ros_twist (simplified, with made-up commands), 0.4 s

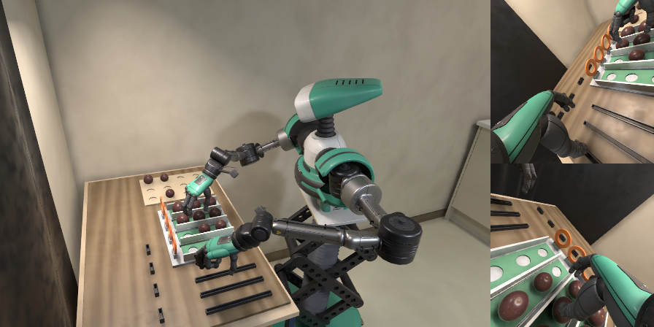R 522 58 953, 8 6 -99, 80 59 10, 59, tips 15 10 124, 24 84 125, 7 84 125, -10 40 63, -21 39 58. L 465 379 978, 10 -3 -99, -94 34 -10, 71, tips 14 -4 125, 24 -90 126, 7 -89 125, -10 -40 66, -21 -39 59. Base. Camera 501 1096 1681, -13 -88 -45, -99 12 4

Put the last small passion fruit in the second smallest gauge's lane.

right_twist: {linear: {x: 0.125, y: -0.194, z: 0.021}, angular: {x: 0.03, y: -0.03, z: -0.42}}
right_gripper: {position: 0.059}
right_thumb: {thumb_x: 0.000, thumb_y: 0.000, thumb_z: 0.000}
right_index: {index_x: 0.000, index_y: 0.000, index_z: 0.000}
right_middle: {middle_x: 0.000, middle_y: 0.000, middle_z: 0.000}
right_ring: {ring_x: 0.000, ring_y: 0.000, ring_z: 0.007}
right_little: {little_x: 0.001, little_y: -0.003, little_z: 0.001}
left_twist: {linear: {x: 0.000, y: 0.000, z: 0.000}, angular: {x: 0.00, y: 0.00, z: 0.00}}
left_gripper: {position: 0.071}
left_thumb: {thumb_x: 0.000, thumb_y: 0.000, thumb_z: 0.000}
left_index: {index_x: 0.000, index_y: 0.000, index_z: 0.000}
left_middle: {middle_x: 0.000, middle_y: 0.000, middle_z: 0.000}
left_ring: {ring_x: 0.000, ring_y: 0.000, ring_z: 0.000}
left_little: {little_x: 0.000, little_y: 0.000, little_z: 0.000}
cmd_vel: {linear: {x: 0.000, y: 0.000}, angular: {z: 0.000}}
